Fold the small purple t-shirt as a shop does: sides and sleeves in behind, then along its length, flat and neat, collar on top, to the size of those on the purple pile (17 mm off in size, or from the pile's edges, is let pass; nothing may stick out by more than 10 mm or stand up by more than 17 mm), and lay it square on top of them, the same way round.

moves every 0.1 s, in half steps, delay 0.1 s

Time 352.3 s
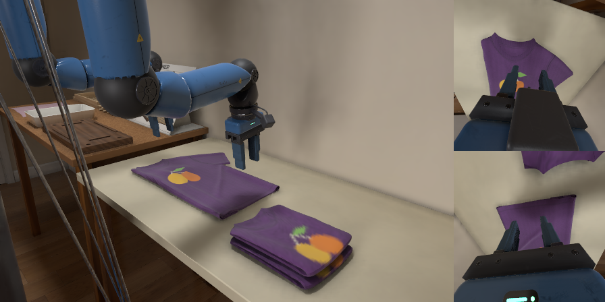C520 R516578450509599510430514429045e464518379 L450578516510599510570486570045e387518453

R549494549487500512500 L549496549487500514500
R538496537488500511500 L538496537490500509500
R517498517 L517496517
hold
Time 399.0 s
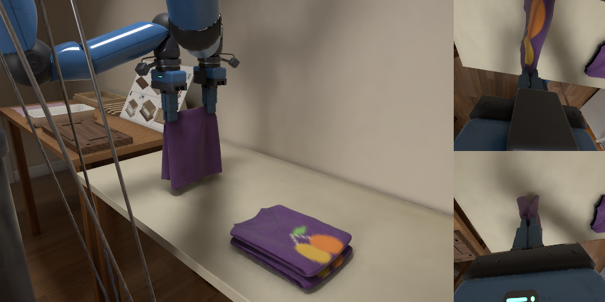C520 R488555492500600500571500429006e486494412 L463555467500600500570500429007e401513418

hold
B499498500
B497493500
B493485500
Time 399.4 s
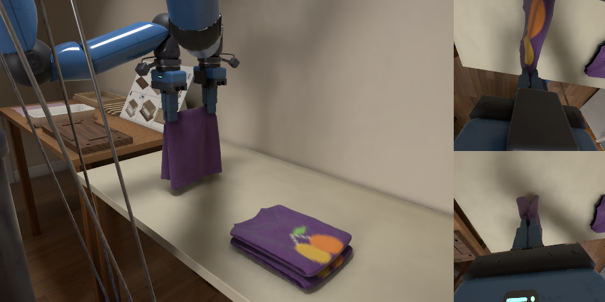C520 R488555492500600500571500429006e486494411 L463555466501600500570500429007e401513418

B490478500
B487471499
B484466499
B481461500
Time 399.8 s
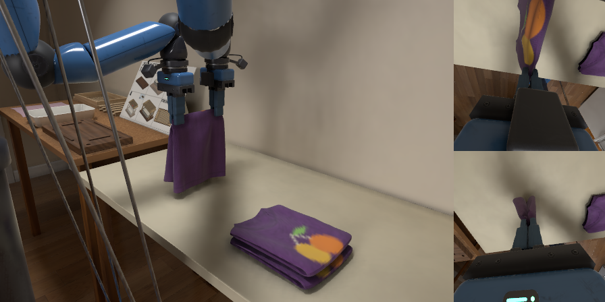C520 R495555482500600500570500429006e492494403 L470555457501600500570499429007e407513410

B480458500
L499498497 B479455500
B479454500
B479454499
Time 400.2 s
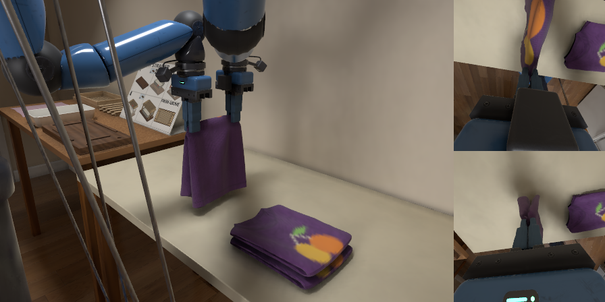C520 R507555464500600500570500429006e503494386 L482554438501600500570500429007e419513392

B480457499
B481460500
B482463500
B485468499
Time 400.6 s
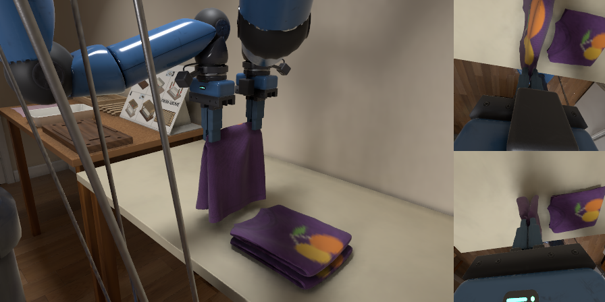C520 R520554446500600500570500429006e516494368 L494554420500600500570500429007e431513375

B488474499
B491481500
B495489500
hold
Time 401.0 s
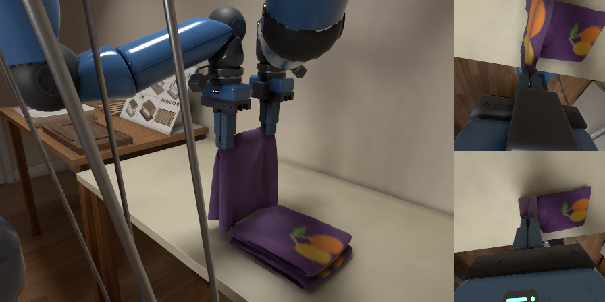C520 R526554436500600500570500429006e523494357 L501554410500600500570500429007e438513364

hold
hold
hold
hold
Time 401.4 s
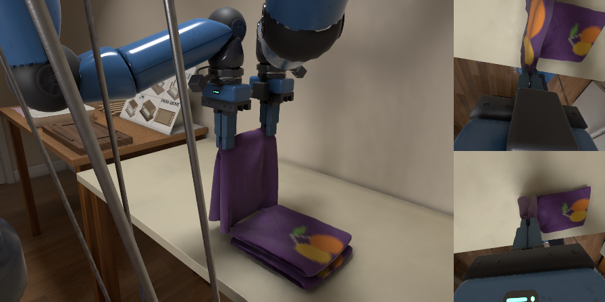C520 R526555436500600500570500429006e524494356 L501555411501600500570500429007e439513363

hold
hold
hold
hold
